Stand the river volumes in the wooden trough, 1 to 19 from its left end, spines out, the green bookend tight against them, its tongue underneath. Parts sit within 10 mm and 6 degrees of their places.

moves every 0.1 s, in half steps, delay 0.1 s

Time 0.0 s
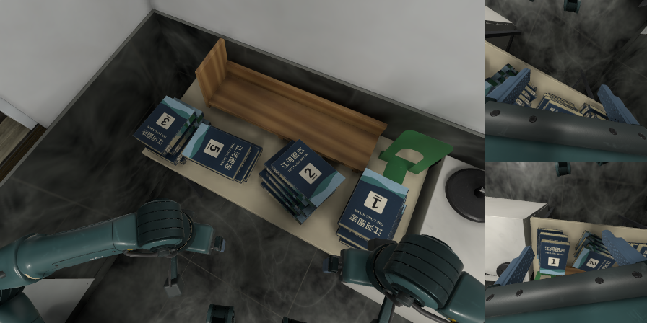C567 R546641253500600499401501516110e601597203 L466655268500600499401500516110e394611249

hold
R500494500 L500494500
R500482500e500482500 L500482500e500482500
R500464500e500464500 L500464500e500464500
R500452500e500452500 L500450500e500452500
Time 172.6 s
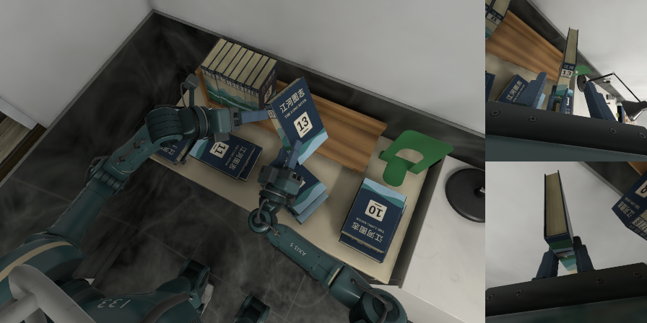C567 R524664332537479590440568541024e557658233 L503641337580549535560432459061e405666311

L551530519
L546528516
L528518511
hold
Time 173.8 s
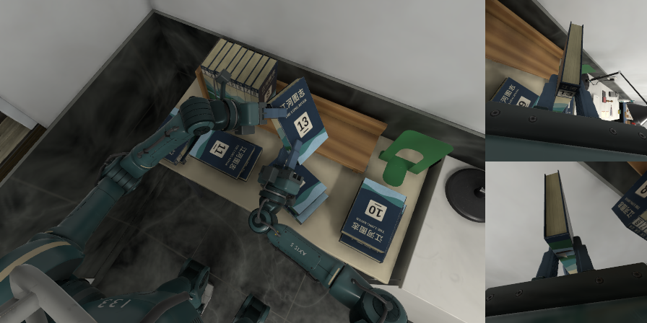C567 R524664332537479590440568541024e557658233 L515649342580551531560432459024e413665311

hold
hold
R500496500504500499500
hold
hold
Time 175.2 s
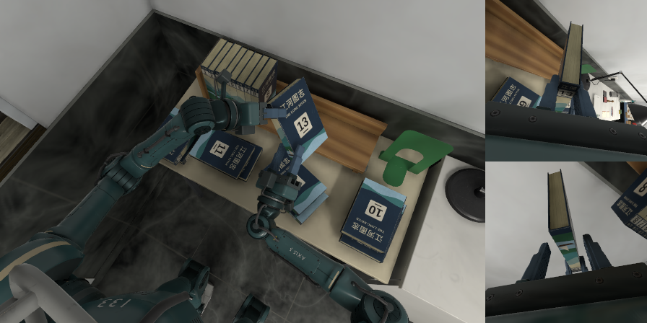C567 R521665326537478590439568541062e557659231 L515649342579552531561432459023e413665311

R481524454491496494500 L516504504509498506500e519500497
R493538480478488480500e523484481 L547520510524494518500
R500548500468482471500e529468485 L575534513534490529500
R505552505464482470500e529464485 L582538517537490532500
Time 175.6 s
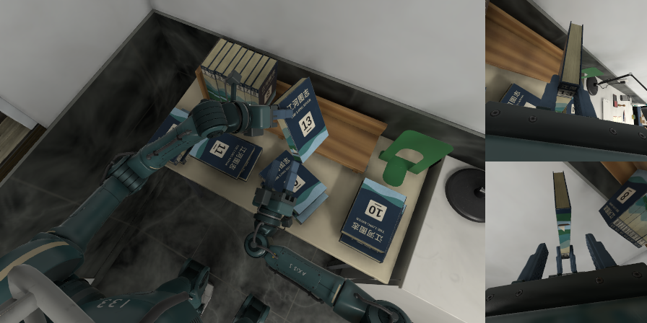C567 R519671320531485594444577531062e560659227 L521652344573556539568443454023e418664311

R501552504464482470500e524466487 L579534516537490532500
R501552502464480470500e523464489 L575534515537490532500
R503554503462480470500e520462495 L573536514536492530500
R504554501462482470500e516462500 L566540517532492527500
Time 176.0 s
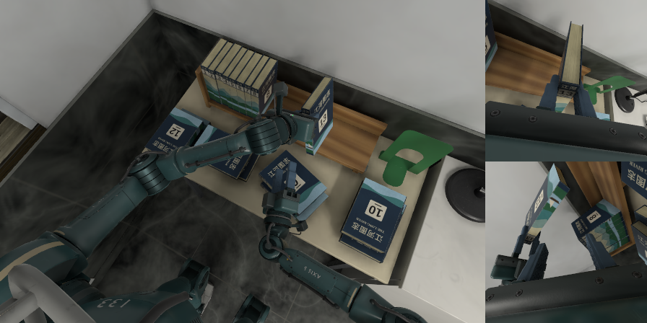C567 R519683321515507599463593499062e566650224 L539661349553558562583478449023e439654307

R502554500465482468500e511462507 L550544521529494524500
R502554500464480470500 L533550523522496518500
R504554501462480470500 L516558525515498512500
R506554500462482470500 L503568528509498506500
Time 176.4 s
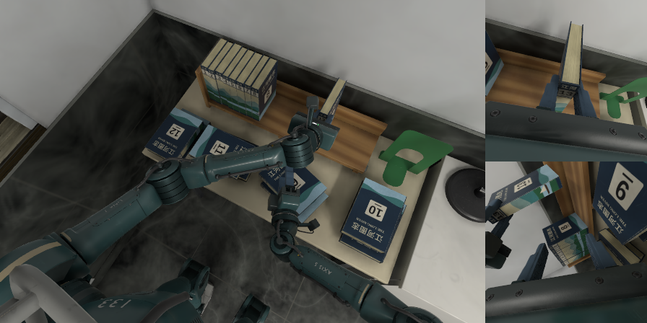C567 R520695321505530595486595471062e568642226 L547672353543554573587498450023e450651301

R504542499471486476500 L496556524
R502520499486492488500 L495530513
R500504498
R500500498500500500500
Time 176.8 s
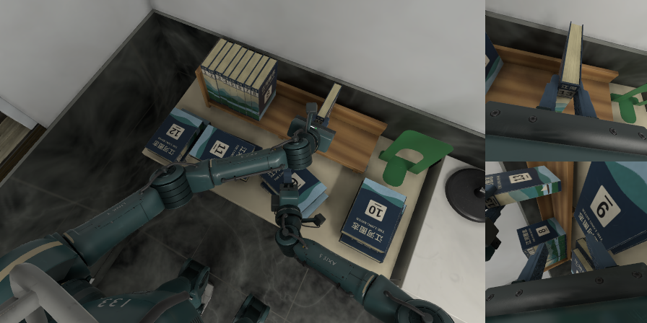C567 R521700321503541591499591459062e568638229 L547680357542553573587500450023e451653299

hold
L500498500
hold
R498498500
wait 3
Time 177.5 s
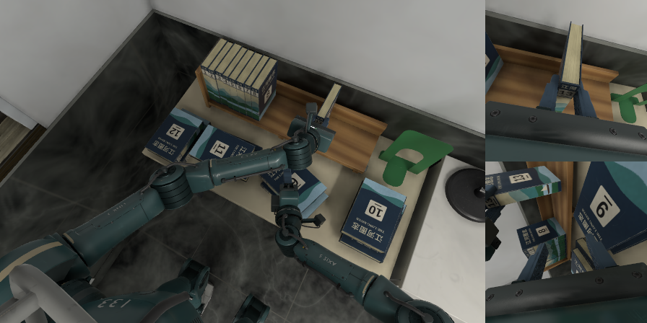C567 R520700321503542591499591458062e567638229 L547680357542554573587500451023e451653299

L495504503502500499500
R501506502 L490512506504500499500
R513530514498502500500e491512510 L487518509505498497500
R523556522498504500500e484528515 L490516508505498497500
R518556517e485532511 L492514506
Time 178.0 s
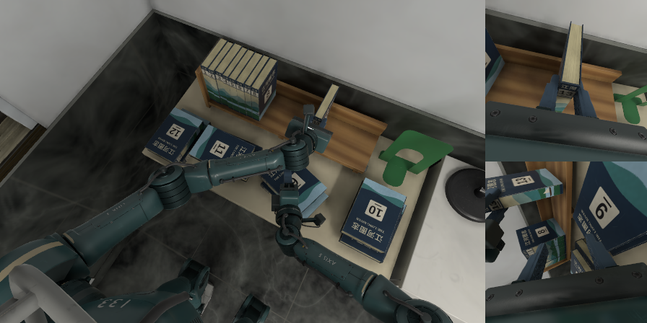C567 R521702322503542591498591458062e567639230 L545682358542552574587500451023e449654300

R507540504e488526505 L498510501
R500518500e496514499
R500508498e498506500 L500502498
hold
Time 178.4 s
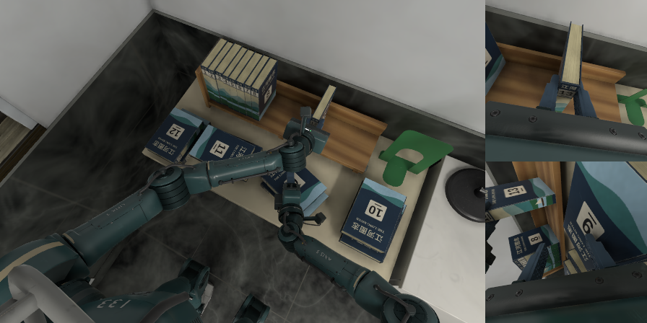C567 R524710324505542591498591458061e565644231 L545684358542551575587500451023e449655300

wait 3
L500504502
hold
hold
L500506502502500500512
hold
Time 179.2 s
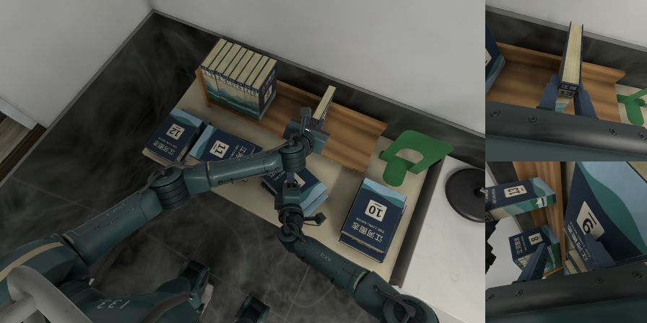C567 R524710324505541591498591459061e565644231 L545684358542551575587500451026e448656300

L501504502
hold
R490508491 L490498481
R473508475 L472494448
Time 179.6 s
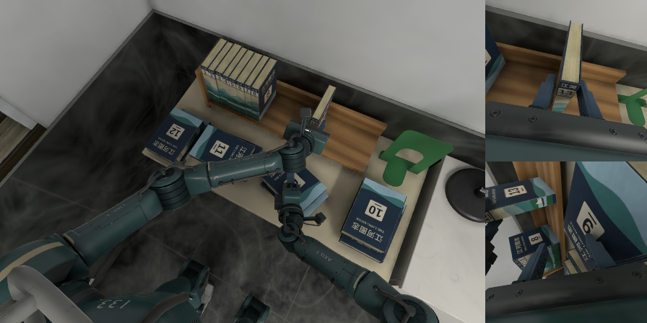C567 R524710324505541591498591459061e564644231 L544685357542550575587500451035e447657300

R456508460 L468494440
R455508456 L480496466
R461500465
R478482480e503486503
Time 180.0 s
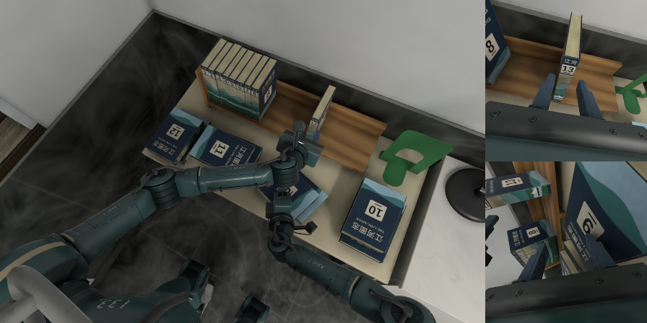C567 R516710317505541591498591459061e564646230 L539684349542550575587500451035e442661301

R493474471e515474491
R504478443
R507494415
R509498405
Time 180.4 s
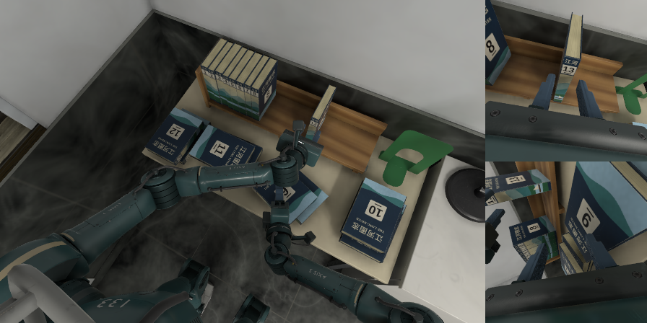C567 R515707308505542590498591458062e567644227 L539684349542551575587500451035e442661301

R509498407
R507498407e524514420
R506498427e518514430
R503498462
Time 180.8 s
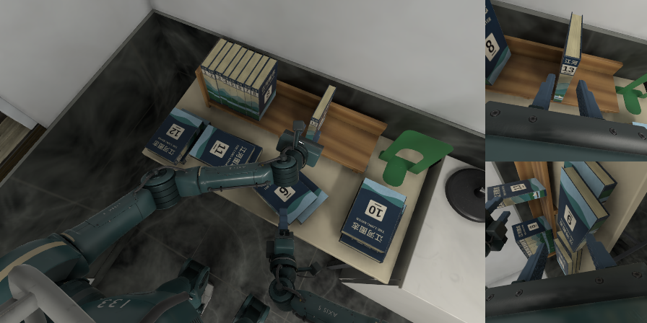C567 R517706287505542590498591458062e574646209 L540684349542551575587500451035e442661301

hold
hold
hold
hold
hold
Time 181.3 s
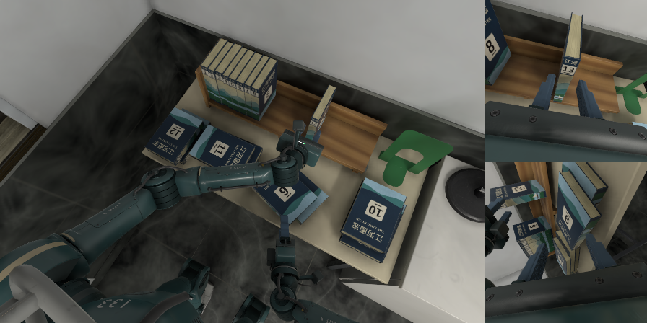C567 R517706286505542591498591458062e574646208 L540684349542551575587500451035e442661301

R500502500 L500498498
hold
hold
hold
R504518499513500499500 L500488475
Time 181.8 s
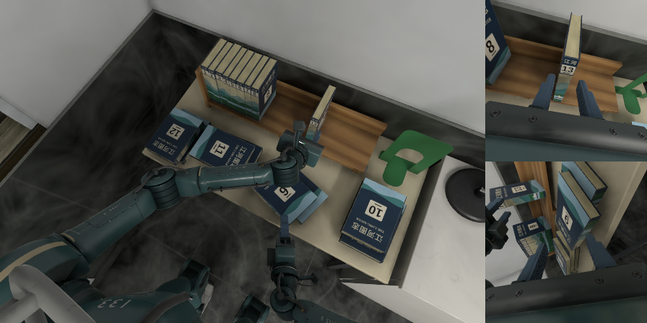C567 R517706286505542591498591458062e574646208 L540684349542551575587500451035e442661301

R505536495523500498500 L498474450
R505546489529500499500 L498468435
R502544490531498500500 L496472441
R502544490532498498500 L497484464
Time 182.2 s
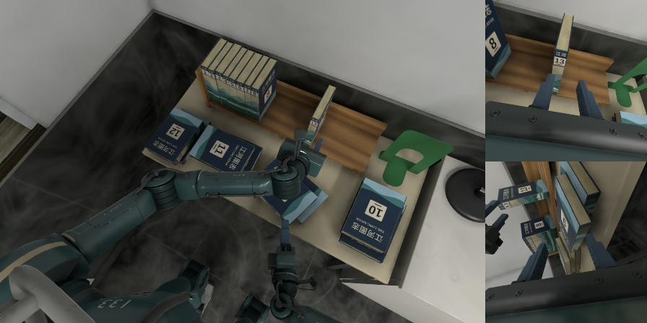C567 R518714285505524597499597476062e570657205 L539678338542550575587500451035e442662301

R503540495529500499500 L499494487
R502526517518500501500e478530521
R502510542
R503502554
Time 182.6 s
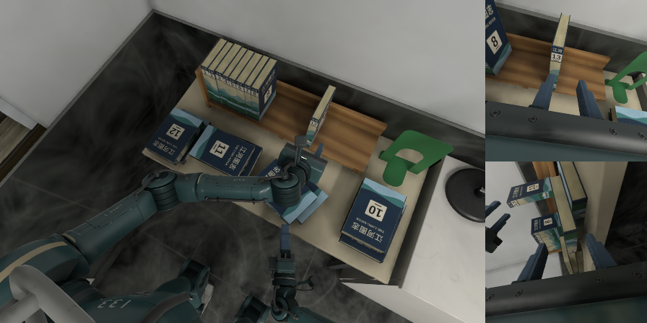C567 R519720288504510599499599490062e566663208 L539677336542551575587500451035e442662301

R503502554
R502500556
R503500552
R502500533
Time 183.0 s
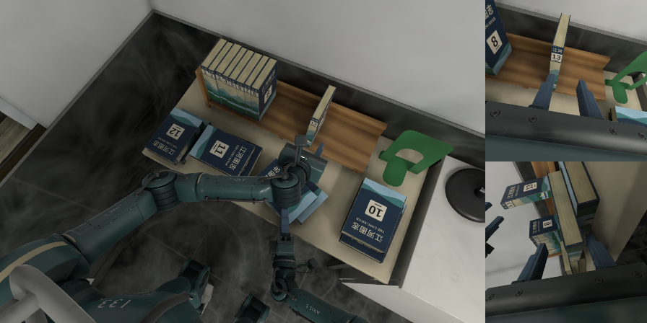C567 R519720298504511599499599489062e564664213 L539677336542551575587500451035e442662301

hold
hold
R500500498500500500460
R500500500500500500460
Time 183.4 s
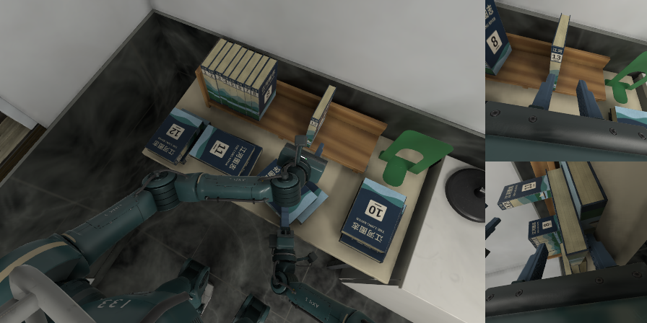C567 R519720301505511599499599489059e563664215 L539677336542551575587500451035e442662301

R500500500500500500460
R500500500500500500460
R500498500500500500460
R500500500500500500467
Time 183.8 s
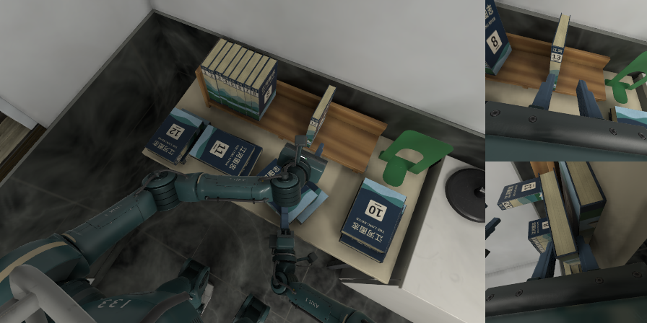C567 R519720301505511599499599489026e563664215 L539677336542551575587500451035e442662301

hold
hold
hold
R498502500
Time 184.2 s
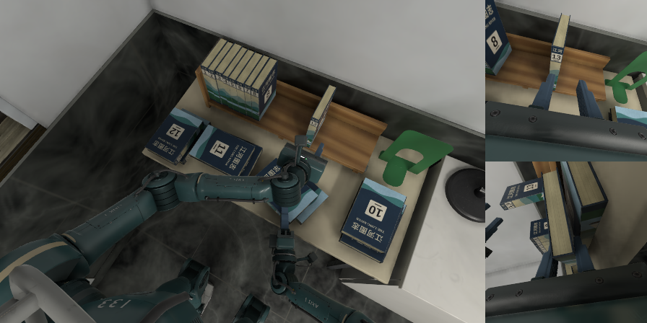C567 R520720301505509599499600491025e563665215 L539677336542551575587500451035e442662301

hold
hold
R502478507e511478505 L466476497490500491526
R507452512498498500500e522462503 L431452497478500482500
R518418519508498500500 L410438498472500479500
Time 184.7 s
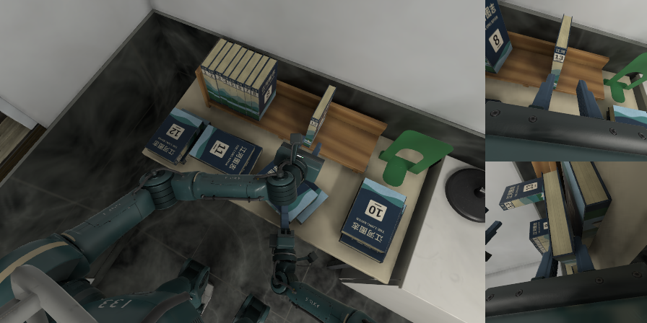C567 R520716302504512599499599488025e565661215 L532673336545553572587492451044e435664304

R523398522522500503500 L410438496472500479500
R517394529528500513500 L413438492474502479500
R499400537527498523500e506480508 L413438494474502479500
R487406544527496534500e498486522 L410438496472500479500
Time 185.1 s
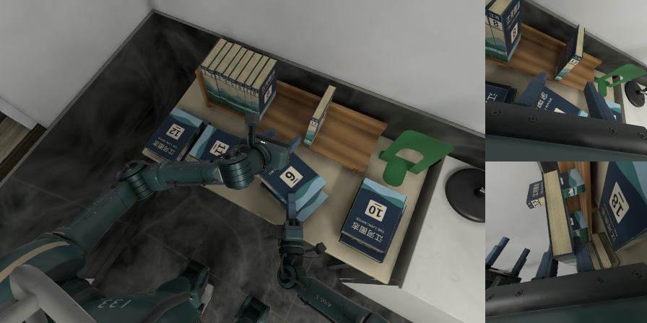C567 R523696308503498600490599502025e569655214 L514660334555558560583470454061e420666309

R479414548527496542500e491498529 L411438494472500479500
R477430550526494546500e481512532 L411438494472500479500
R477442552526494546500e474518537 L413438494474502479500
R475452551526494546500e469524540 L417440495474502481500
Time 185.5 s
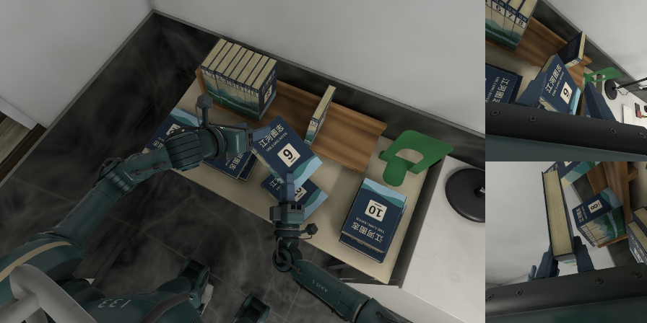C567 R519683317503484599463592516025e567655218 L498649333563560550578451460061e410667311

R477458550528494546500e464526543 L430450499476502482500
R478460548526494546500 L465478510481500485500
R480462547524494543500 L499504518488500491500
R488476530515498529500 L513514516
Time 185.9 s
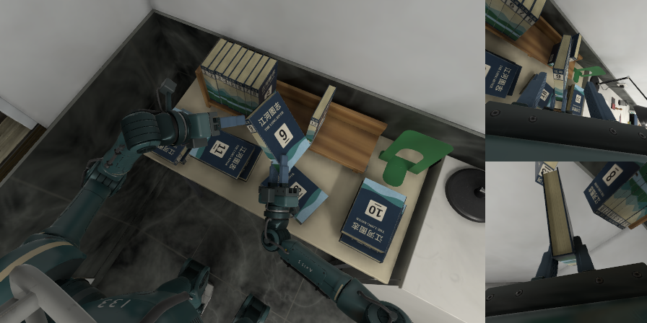C567 R514674328507469595435571528025e560660227 L487642334570559541571437468061e401667311

R496492509 L507506506498500500500
R499498498502500500500
R499496498
hold
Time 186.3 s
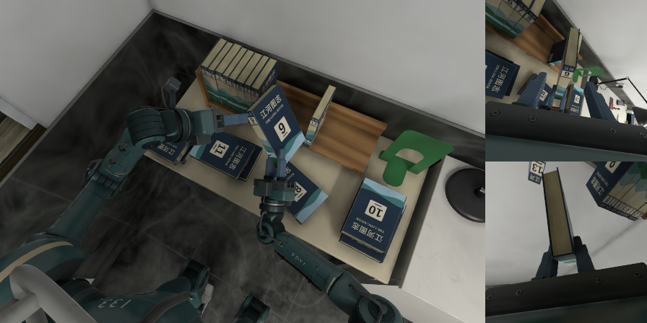C567 R513672330510466593429564531025e556662230 L489643335570559540571436469061e402668310

hold
R500496500504500499500 L500498500
hold
hold
hold
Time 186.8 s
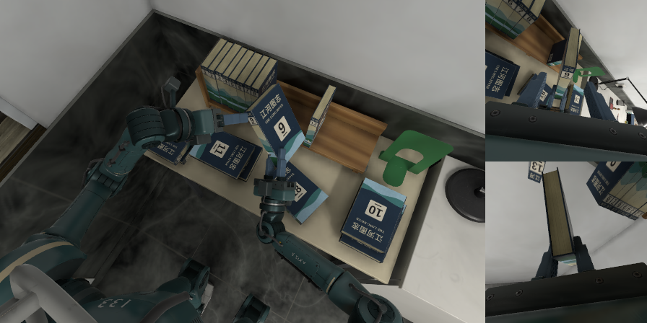C567 R513672330510465593429564531025e556662230 L489643336570559540571436469061e402668310

L521516505
R500496500 L542532513502500499500
L551540517
L545536520502500500500
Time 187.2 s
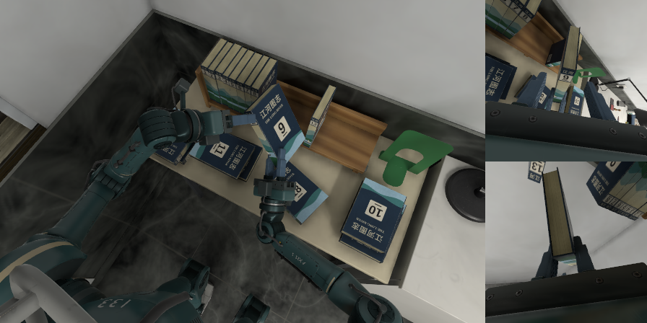C567 R513672330510465593429564531025e556662230 L494647337571558540570436469061e404669310

L539532518
L534530519
L522518512
hold
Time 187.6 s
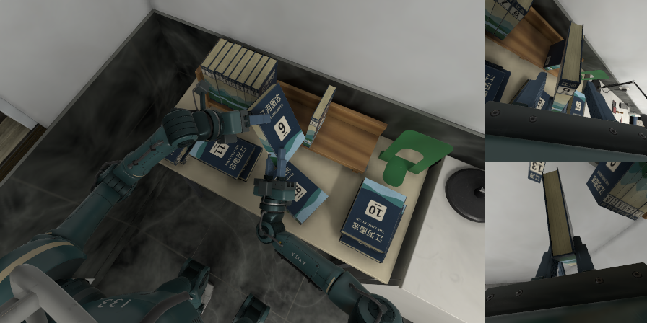C567 R513672330510465593429564531025e556662230 L503654341570559540571437468061e408670308

L500498500
L498500500500500500460
L500500500500500500460
L500500500500500500460
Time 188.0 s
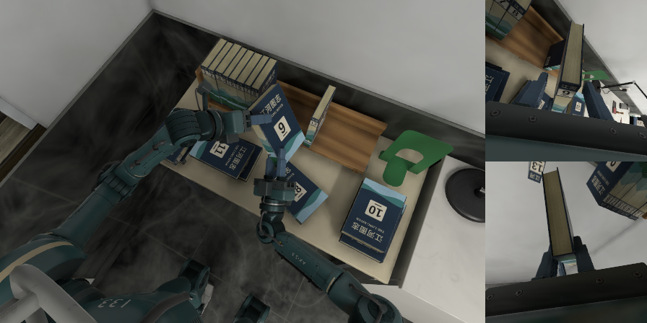C567 R513672330510465593429564531025e556662230 L503654341571558540571437468053e408670308

L500500500500500500460
L498500500500500500460
hold
hold
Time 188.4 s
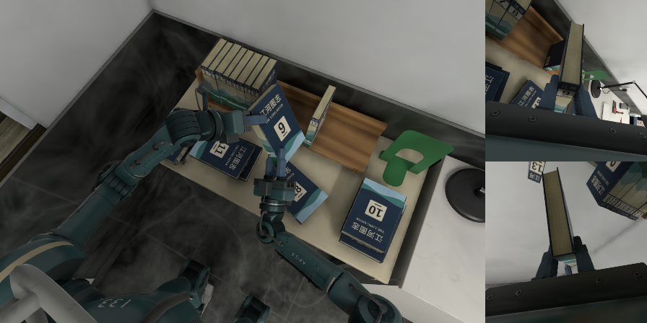C567 R513672330509465593429564531025e556662230 L503654341571558540570436468025e408670308

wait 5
L498498500
hold
hold
R500500498500500500512
hold
hold
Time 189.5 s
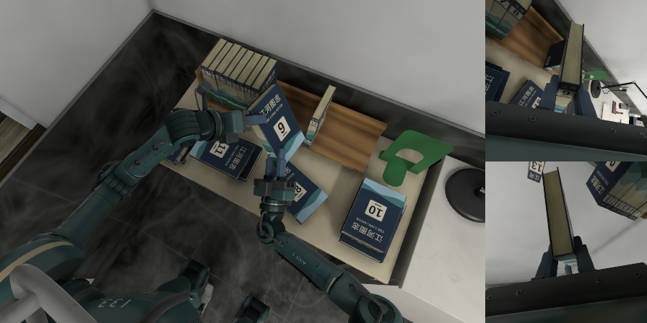C567 R513672330509465593430564531034e557662230 L502654342570559540571437469024e408670308

hold
R497506487500500500525
R495514464
R494522443e511508472
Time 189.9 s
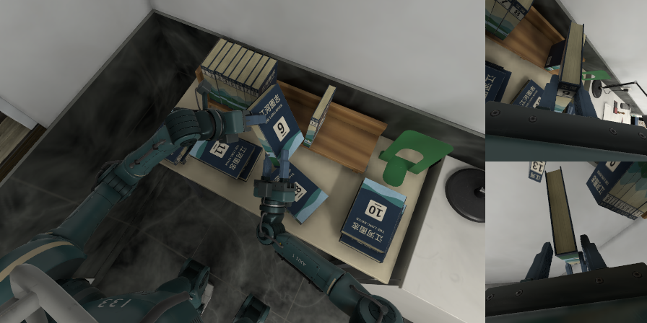C567 R513673327509465593429564531054e557662228 L502654342570559540571437469024e408670308

R493524436 Le503506495
R517524440491506496500 L504504516511500505500
R563526448472514487500 L510518544528500521500
R597528450457522481500e559452428 L514528566541500533500
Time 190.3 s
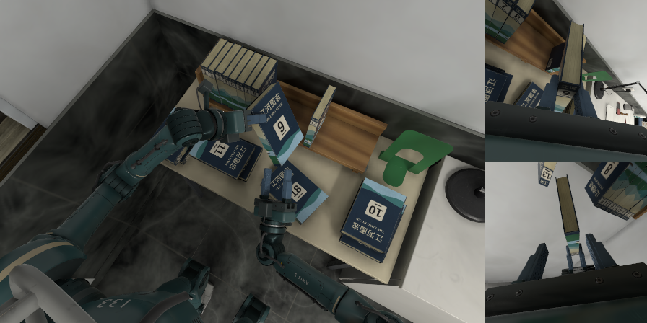C567 R517678315512473596434569528062e563662219 L503656346566560545575445463024e409669309

R608526449452524479500e555442429 L517530570545500536500
R606526446452524479500e546442431 L515532570545498536500
R608526447452524478500e539442434 L513532569543498536500
R609526445452526478500e530446439 L509538564538500530500
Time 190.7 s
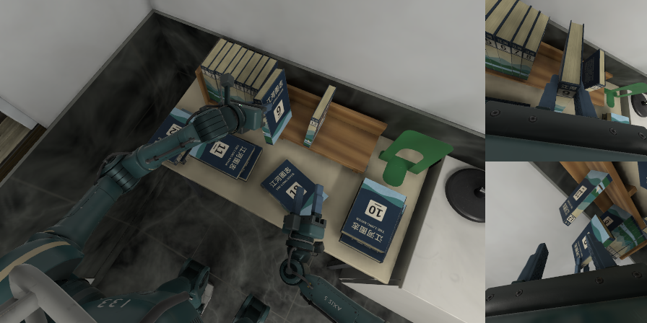C567 R540684304527503596449585511062e573650204 L507663361549558565586480453024e413663312

R609526445452526478500e525446442 L504548559529500524500
R607524443452524479500e517450449 L496560550521500516500
R610524441452526479500e514454454 L491570543512500509500
R610524441452526479500e510460461 L490560531
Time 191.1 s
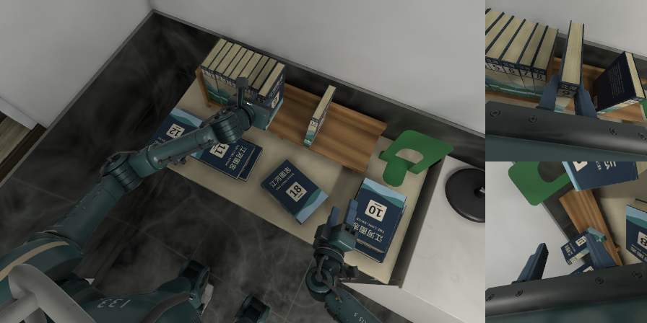C567 R560688294544527586462592491062e577641195 L507674371542554573587499451024e414663312

R608522441452526478500e507464471 L495530513
R585518451463520482500 L498506501
R544508474482510491500
hold
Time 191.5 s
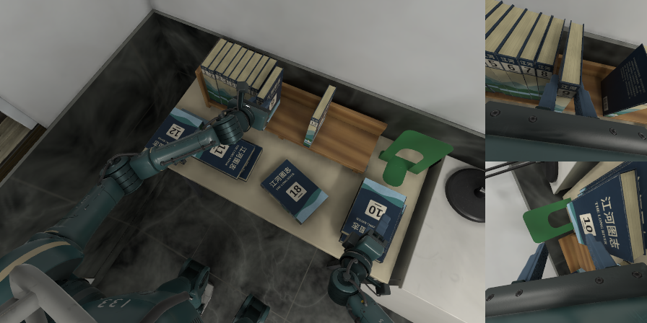C567 R579693283560542568472591469062e578634188 L506680374541554573587500451024e413665311

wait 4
L500496498
hold
hold
L495504505504502499500
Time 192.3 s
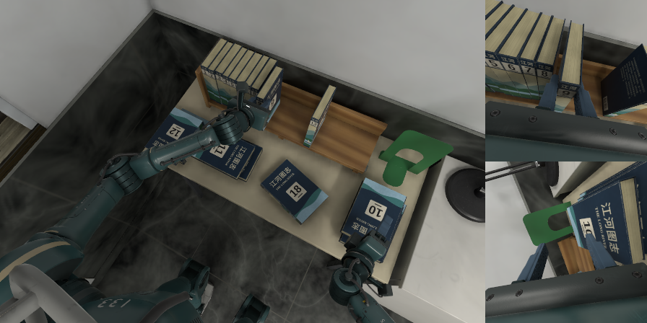C567 R579693283561542568472591469062e578634188 L506680373541554573587500451024e413665311

R501504502 L490514508506502501500
R510532517498496500500 L485522511506502501500
R519558532498490500500 L487520509
R516558525 L492516506502500499500
